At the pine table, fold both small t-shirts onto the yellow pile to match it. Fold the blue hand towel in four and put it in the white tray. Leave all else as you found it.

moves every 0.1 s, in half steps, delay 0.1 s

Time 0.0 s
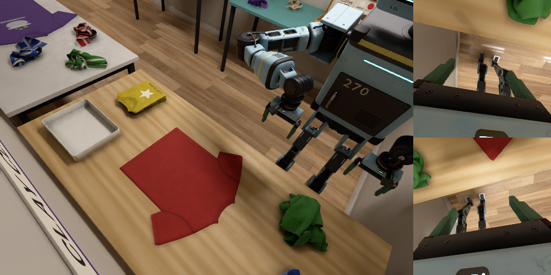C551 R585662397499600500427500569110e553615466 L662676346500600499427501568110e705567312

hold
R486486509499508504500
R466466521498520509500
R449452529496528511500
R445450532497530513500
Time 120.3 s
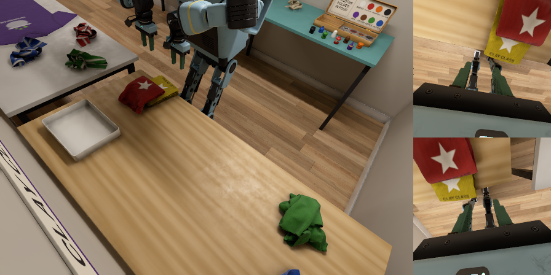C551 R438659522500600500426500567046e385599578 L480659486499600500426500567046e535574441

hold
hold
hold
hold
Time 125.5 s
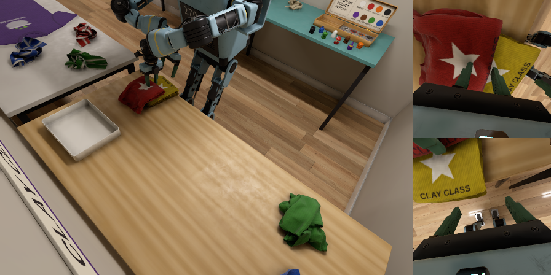C551 R458699526474593473429500570096e400632561 L443697492495600494568507573040e500602456

hold
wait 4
L500506500
L500512500
L500514502
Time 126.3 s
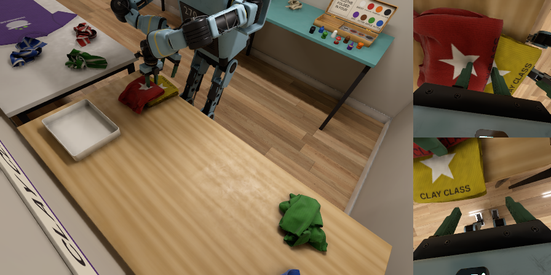C551 R458699526474593473429500570096e400632561 L443697491495600494568507573040e500603457

L500512500
L500514500
L502516500
L502516500
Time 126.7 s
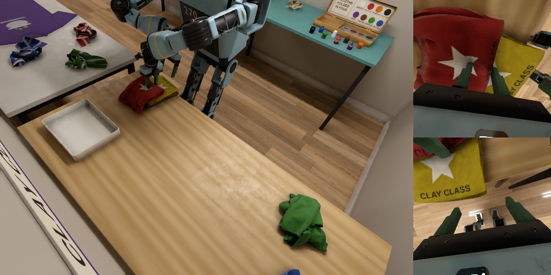C551 R458699526474593473429500570096e400632561 L443699491495600494568508573040e499604457

hold
hold
R500500498
hold
hold
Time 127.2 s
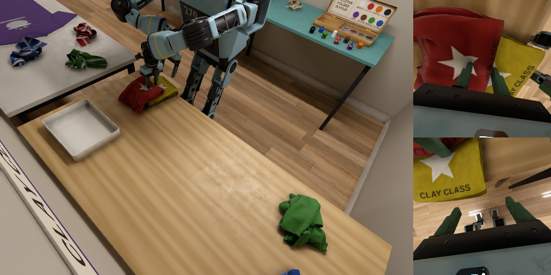C551 R458699526474593473429500570096e400632561 L443699491494600493568509573040e499604457

L500510500504500497490
L500506498e498500502
L499506496
L502506500502500498490
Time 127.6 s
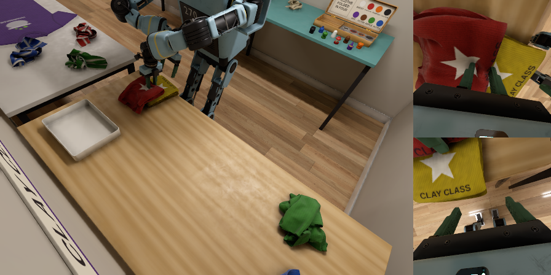C551 R458699526474593473429500570096e400632561 L442699491495600494568508573031e499603457

L500506500502500498490
L500508500502500498494
hold
L502508502502500498493
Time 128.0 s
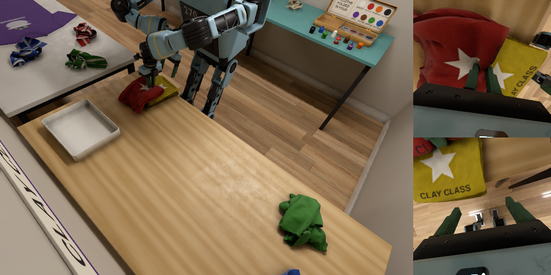C551 R458699526474593473429500570096e400632561 L442699490495600494568508573017e499603457

L500508500
L500508500502500500494
L500508498502500500494
L499508496
